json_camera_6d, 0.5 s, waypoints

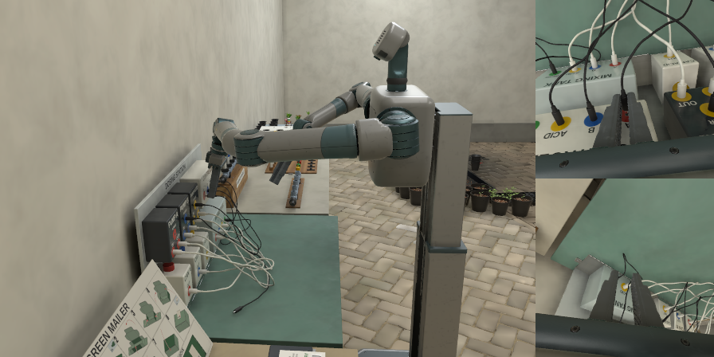R 30 9 2194, -48 88 -1, 49 26 -83, 22. L -210 58 1913, -20 92 33, -11 31 -94, 11. Base. Camera 887, -3 -95 -31
{"right": {"position": [0.030, 0.009, 2.194], "rotation": [0.729, 0.404, 0.552, 0.489, 0.258, -0.834], "gripper": 0.022}, "left": {"position": [-0.210, 0.058, 1.913], "rotation": [0.972, 0.231, -0.042, -0.115, 0.309, -0.944], "gripper": 0.011}, "base": [0.000, 0.000, 0.000]}

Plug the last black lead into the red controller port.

{"right": {"position": [0.029, 0.009, 2.194], "rotation": [0.729, 0.404, 0.552, 0.489, 0.258, -0.834], "gripper": 0.022}, "left": {"position": [-0.232, 0.057, 1.915], "rotation": [0.967, 0.253, -0.032, -0.114, 0.316, -0.942], "gripper": 0.000}, "base": [0.000, 0.000, 0.000]}
